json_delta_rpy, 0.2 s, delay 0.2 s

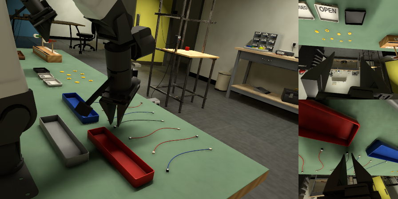R 314 -267 19, 32 21 -93, -52 85 2, 19. L 317 297 154, 62 -2 -78, 14 99 9, 75. Camera 19 -683 270, 66 67 -33, 74 -66 14

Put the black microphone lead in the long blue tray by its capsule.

{"right": {"position": {"x": 0.6, "y": 0.2, "z": -1.2}, "rotation": {"roll": -0.2, "pitch": 0.0, "yaw": 0.1}, "grip": 0.19}}
